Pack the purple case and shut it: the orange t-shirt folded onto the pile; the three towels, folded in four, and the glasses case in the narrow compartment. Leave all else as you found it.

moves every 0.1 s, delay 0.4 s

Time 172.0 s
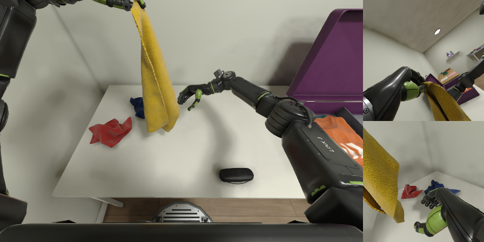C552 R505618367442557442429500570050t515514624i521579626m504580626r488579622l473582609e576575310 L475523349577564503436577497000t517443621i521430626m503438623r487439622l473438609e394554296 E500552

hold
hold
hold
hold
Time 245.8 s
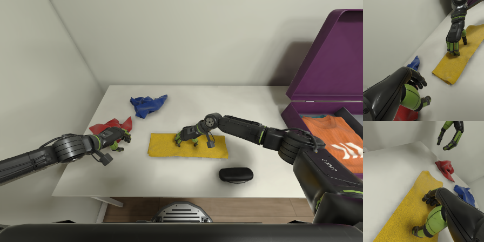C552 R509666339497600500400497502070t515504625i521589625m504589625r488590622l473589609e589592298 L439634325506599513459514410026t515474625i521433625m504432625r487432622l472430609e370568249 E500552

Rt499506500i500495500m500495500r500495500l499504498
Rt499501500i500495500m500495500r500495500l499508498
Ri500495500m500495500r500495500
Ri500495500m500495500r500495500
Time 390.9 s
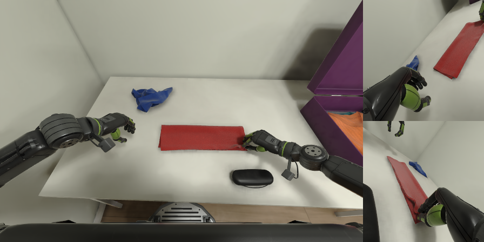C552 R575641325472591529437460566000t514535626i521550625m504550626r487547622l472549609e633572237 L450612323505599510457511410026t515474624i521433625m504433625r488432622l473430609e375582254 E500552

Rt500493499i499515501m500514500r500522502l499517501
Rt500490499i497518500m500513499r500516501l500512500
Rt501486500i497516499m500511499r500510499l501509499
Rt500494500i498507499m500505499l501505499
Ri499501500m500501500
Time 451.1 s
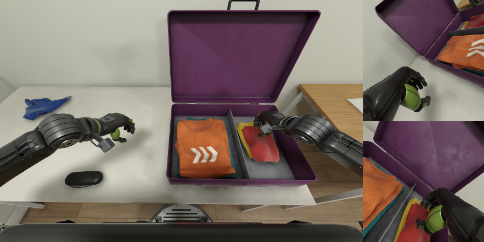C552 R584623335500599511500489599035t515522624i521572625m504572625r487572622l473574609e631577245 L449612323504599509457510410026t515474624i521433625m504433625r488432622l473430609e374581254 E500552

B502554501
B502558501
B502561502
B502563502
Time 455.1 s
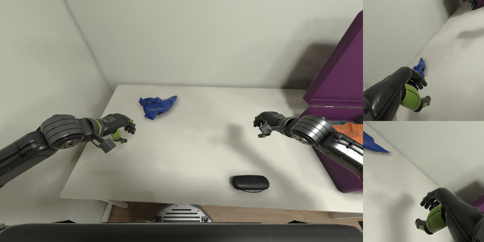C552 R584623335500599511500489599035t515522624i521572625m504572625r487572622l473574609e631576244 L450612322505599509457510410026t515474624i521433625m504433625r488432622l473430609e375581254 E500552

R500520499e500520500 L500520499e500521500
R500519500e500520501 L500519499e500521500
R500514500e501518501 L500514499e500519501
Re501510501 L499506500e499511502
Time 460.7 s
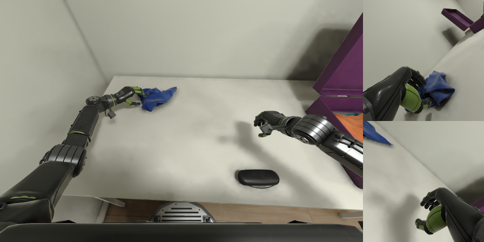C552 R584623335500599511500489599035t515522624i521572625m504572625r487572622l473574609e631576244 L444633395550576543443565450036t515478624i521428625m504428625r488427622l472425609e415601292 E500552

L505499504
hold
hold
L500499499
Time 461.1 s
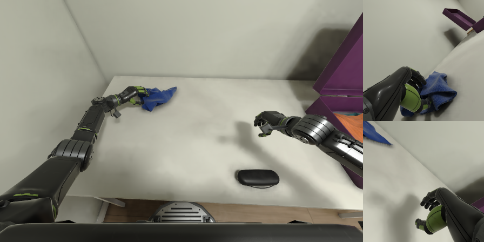C552 R584623335500599511500489599035t515522624i521572625m504572625r487572622l473574609e631576244 L447634398550574544444567451036t515478624i521428625m504428625r488427622l472425609e420599296 E500552

hold
hold
hold
Lt500495500i500504500m500505500r500505500l500505500
hold
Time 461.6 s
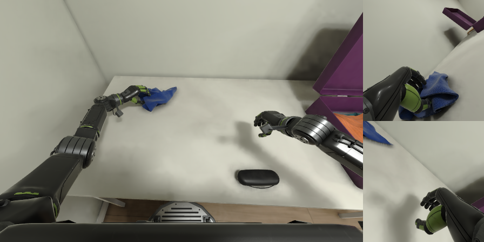C552 R584623334500599511500489599035t515522624i521572625m504572625r487572622l473574609e631576244 L449634400550575544444567451036t515478624i521427625m504428625r488427622l472425609e421598297 E500552

Li500504500m500505500r500505500l500505500
Lt500496500i500504500m500505500r500505500l500505500
Li500504500m500505500r500505500l500505500
Lt500496500i500504500m500505500r500505500l500505500
Lt500496500i500504500m500505500r500505500l500505500
Lt500496500i500504500m500505500r500505500l500505500
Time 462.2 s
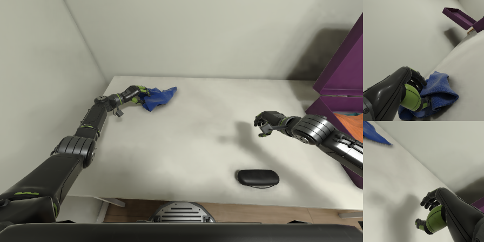C552 R584623334500599511500489599035t515522624i521572625m504572625r487572622l473574609e631576244 L449634400550575544444567451028t515474624i521431625m504432625r488432622l472430609e421598298 E500552

Lt500496500i500504500m500505500r500505500l500505500
Lt500496500i500504500m500505500r500505500l500505500
Lt500496500i500504500m500505500r500505500l500505500
Lt500496500i500504500m500505500r500505500l500505500
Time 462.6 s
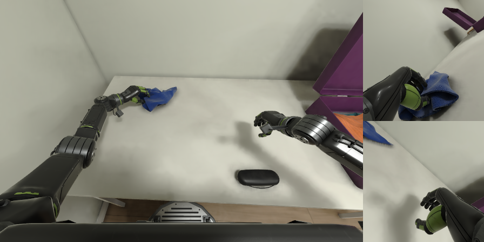C552 R584623334500599511500489599035t515522624i521572625m504572625r487572622l473574609e631576244 L449634400550575544444567451017t515470624i521436625m504439625r488438622l472436609e421598297 E500552

Lt500496500i500504500m500505500r500505500l501505500
Lt500496500i500504500m500506500r500505500l501505500
Lt500495500i500505500m500506500r500505500l500505500
Lt500494500i500506500
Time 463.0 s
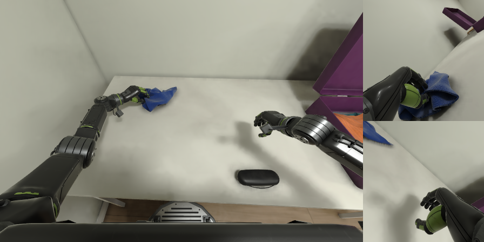C552 R584623334500599511500489599035t515522624i521572625m504572625r487572622l473574609e631576244 L449634400550575544444567451008t515466624i521441625m504444625r488444622l472442609e421598297 E500552

Lt500493499i500507499l500502500
Lt500496499i500508498
Lt501480493i499511496m501507496
Lt503465485i498518492m501510494
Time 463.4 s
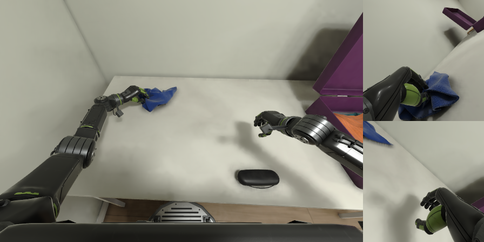C552 R584623334500599511500489599035t515522624i521572625m504572625r487572622l473574609e631576244 L449634400550575544444567451001t515463625i521444626m504450626r488450622l473448609e421598298 E500552

Lt505455476i497523488m502513492
hold
hold
hold
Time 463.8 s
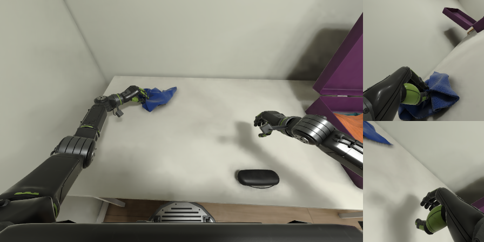C552 R584623334500599511500489599035t515522624i521572625m504572625r487572622l473574609e631576244 L449634400550575544444567451000t515464626i522448626m503451627r488453622l472451609e421598298 E500552

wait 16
L499498499
L499494499
L500488498500501500500
L500483498500502499500
L501479498500502499500
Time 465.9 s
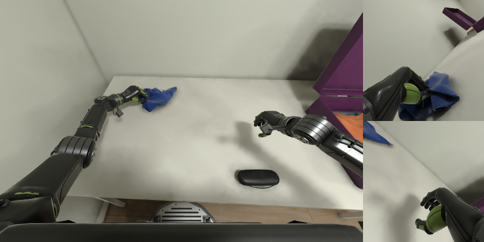C552 R584623334500599511500489599035t515522624i521572625m504572625r487572622l473574609e631576244 L449634400550575544444567451000t515461625i522446626m503453626r488453622l472451609e421598298 E500552

L501475497500502500500
L502474496500503500500
L503474496501503499500
L503474495501503498500e491496498
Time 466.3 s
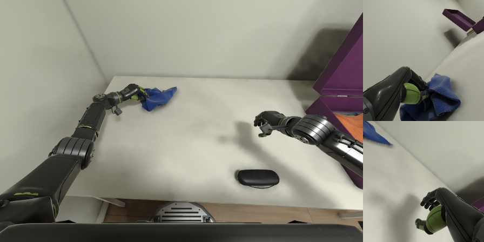C552 R584623334500599511500489599035t515522624i521572625m504572625r487572622l473574609e631576244 L449631399550575544444567451000t516461625i522446626m503453626r488453622l472451609e420598297 E500552

L504475494501503499500e490496497
L505474494501502499500
L506476494501502499500
L504480494501502499500
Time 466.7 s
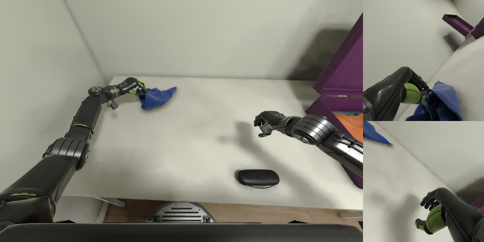C552 R584623334500599511500489599035t515522624i521572625m504572625r487572622l473574609e631576244 L451620398552574542442567454000t516461625i522446626m503453625r488453622l472451609e417597296 E500552

L503484495501502499500
L503488496
L502493497500501499500
hold
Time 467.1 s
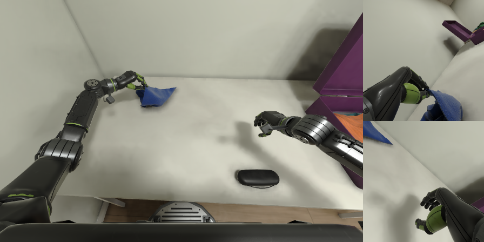C552 R584623334500599511500489599035t515522624i521572625m504572625r487572622l473574609e632576244 L453610396555573541442568456000t516461625i522446627m503453625r488453622l472451609e413596294 E500552

hold
hold
hold
hold
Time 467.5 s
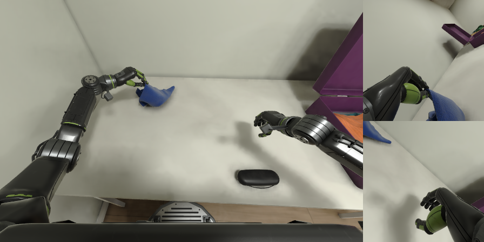C552 R584623334500599511500489599035t515522624i521572625m504572625r487572622l473574609e631576244 L455604395556572540441569458000t516461625i522446627m503453625r488453622l472451609e412596294 E500552

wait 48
R499498499500499501500t500493500i500507500m500507500r500508500l500508500 L501492498
R498497499500499502500t500485500i500515500m500515500r500513500l500513500 L502485496500501500500
R498496500499498503500m500513500r500513500 L504478494501502500500
R497495501499498504500t500492500 L505473492501502499500
R495495501499497505500l500503500 L506469490500502499500
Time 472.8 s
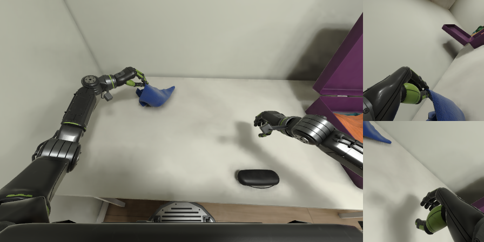C552 R584623334500599511500489599035t515522624i521572625m504572625r487572622l473574610e631576244 L455604395557572540442569458000t516461625i522446627m503453625r488453622l472451609e412596294 E500552

R493495501499497506500 L507466489500503499500
R493495501499497506500 L507466489501503499500
R492494502499497505500 L507466489501503499500e492489502
R492494502499497505500 L507466489500503499500
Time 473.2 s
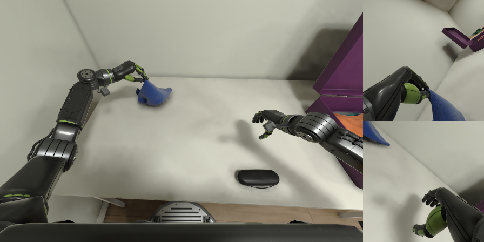C552 R583622335495599509498490600063t515508624i521586625m504586625r487586622l473587609e632575244 L457596393558571539441570460000t516461625i522446627m503453625r488453622l472451609e410595294 E500552

R490495502499497506500 L507466488500503499500
R490495502498496506500 L507468488501503499500
R490494502498496506500 L507467487501503499500
R488494503498496507500 L507467487500504499500
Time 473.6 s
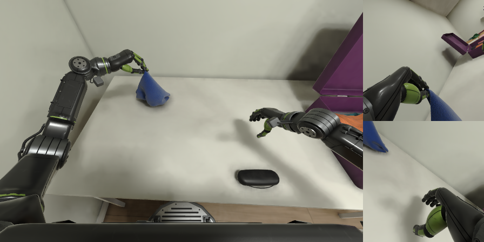C552 R579619336486599507494492599064t515507624i521586625m504586625r487587622l472589609e632575245 L460581388560570537440571463000t516461625i522446627m503454625r488453622l472451609e407591294 E500552

R486494503498495508500 L507467486500504499500
R485494503498495509500 L507467486501503499500
R484493503498495509500 L507468485501503499500
R482493504498495508500 L508468485500504499500
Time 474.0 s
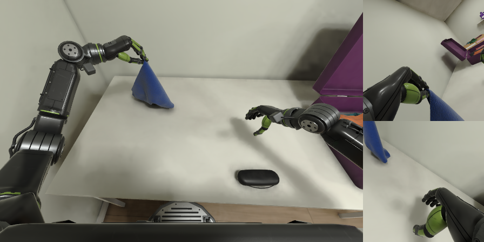C552 R575617337477597503489494599064t515507624i521586625m504586625r487587622l472589609e631576247 L464567382563570535439572466000t516461625i522446627m503454625r488453622l472451609e404587295 E500552

R481494504498495508500 L507468485500504499500e497485505
R480495504497495508500 L507468485500503499500
R480494504497495508500 L507468484501503499500
R479494504498495509500 L507468484501504499500
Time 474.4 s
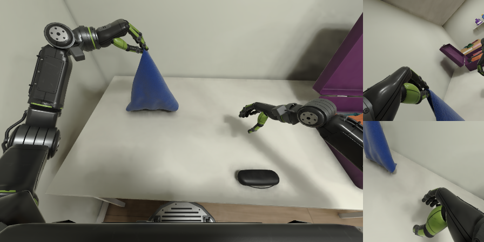C552 R568615339464593498482495598064t515507624i521586625m504586625r487587622l472589609e629580250 L467553377565569532439573470000t516461625i522446627m503454625r488453622l472451609e403582297 E500552

R480495504498495509500 L507468483500504499500
R480496504497495508500 L507469483500503499500
R480496504497495507500 L508469483501503499500
R480497504497496507500 L508468484501503499500
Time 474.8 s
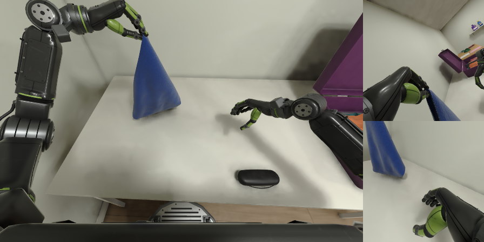C552 R559613341453588491476497597064t515507624i521586625m504586625r487587622l472589609e625586256 L471540370568568529438574473000t516461625i522445627m503454625r488453622l472451609e403576299 E500552

R480497504497496507500 L507469483500503499500
R480497504496496508500 L507469482500504499500
R480497503496496508500 L507469483501504498500
R479497503496496507500 L508469482501503498500
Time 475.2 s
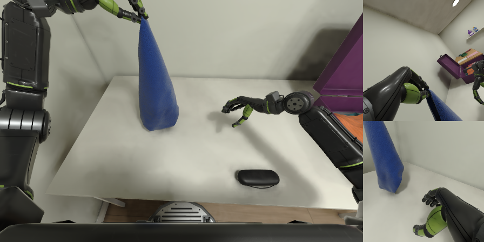C552 R551611342445582485470497595064t515507624i521586625m504586625r487587622l472589609e621591262 L474529364569567526438574476000t516461625i522445627m503454625r488453622l472451609e403569302 E500552

R479497504497496507500 L508470482500503499500
R480498503497496507500 L507472483500503499500e503480504
R482499502497496506500 L506475485500503499500
R485498502498497504500 L504480487
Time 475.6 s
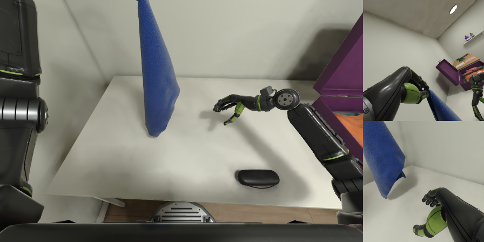C552 R542610344437573476463499593064t515507624i521586625m504586625r487587622l472589609e615596268 L478514356572565523438576480000t516461625i522445627m503454625r488453622l472451609e405562305 E500552

R490499501499498503500 L503486490500502500500
R495499500 L501492494
hold
hold
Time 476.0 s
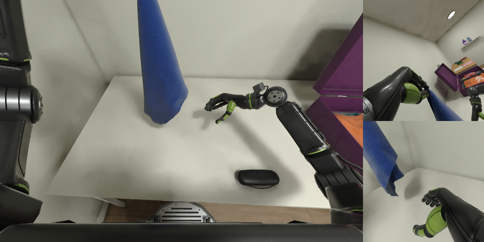C552 R533610346432566468458500591064t515507624i521586625m504586625r487587622l472589609e609599273 L481503349574565520438576483000t516461625i522445627m503455625r488453622l472451609e407555306 E500552

hold
hold
hold
hold
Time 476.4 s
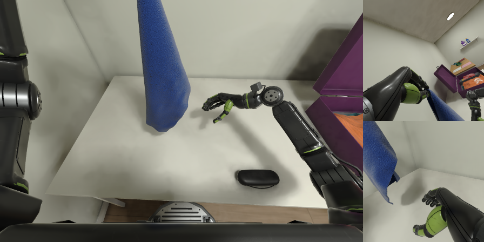C552 R531609346431564467457500590064t515507624i521586625m504586625r487587622l472589609e607600275 L482501348574565519437576483000t516461625i522445627m503455625r488453622l472451609e407552307 E500552

hold
hold
hold
hold
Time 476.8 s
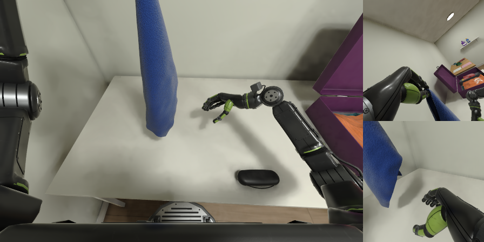C552 R531609346431564467457500590064t515507624i521586625m504586625r487587622l472589609e607600275 L482501348574565519438576484000t516461625i522445627m503455625r488453622l472451609e408552307 E500552

hold
hold
hold
hold
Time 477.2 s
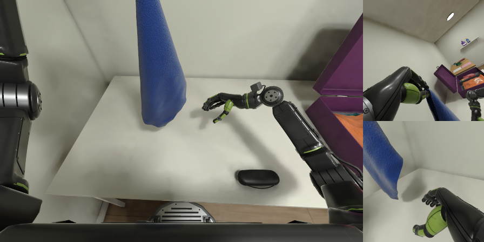C552 R531609346431564467457500590064t515507624i521586625m504586625r487587622l472589609e607600275 L482501348574565519438576484000t516461625i522445627m503455625r488453622l472451609e408553307 E500552

hold
hold
hold
hold
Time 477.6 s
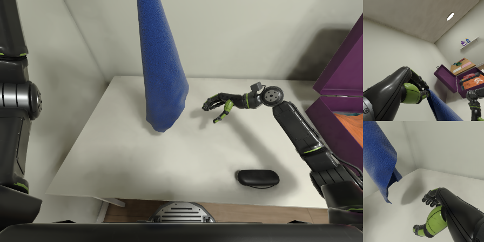C552 R531609346431564467457500590064t515507624i521586625m504586625r487587622l472589609e607600275 L482501348574565519438576483000t516461625i522445627m503455625r488453622l472451609e407553307 E500552

hold
hold
hold
hold
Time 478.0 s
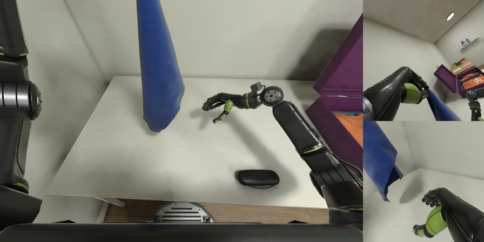C552 R531609346431564467457500590064t515507624i521586625m504586625r487587622l472589609e607600275 L482501348574565519438576483000t516461625i522445627m503455625r488453622l472451609e407553307 E500552

hold
hold
hold
hold
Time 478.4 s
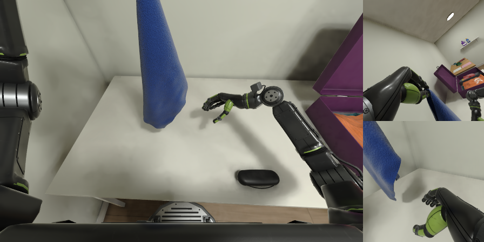C552 R531609346431564467457500590064t515507624i521586625m504586625r487587622l472589609e607600275 L482501348574565519438576483000t516461625i522445627m503455625r488453622l472451609e407553307 E500552

hold
hold
hold
hold
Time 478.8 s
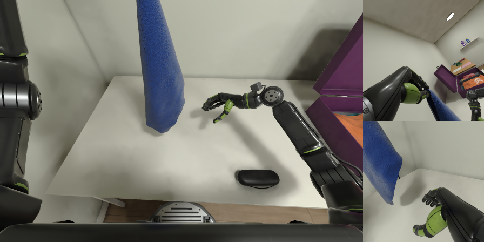C552 R531609346431564467457500590064t515507624i521586625m504586625r487587622l472589609e607600275 L482501348574565519438576484000t516461625i522445627m503455625r488453622l472451609e407553307 E500552

hold
hold
hold
hold
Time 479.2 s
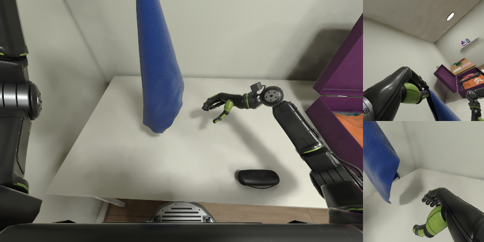C552 R531609346431564467457500590064t515507624i521586625m504586625r487587622l472589609e607600275 L482501348574565519438576484000t516461625i522445627m503455625r488453622l472451609e407553307 E500552

hold
hold
hold
hold
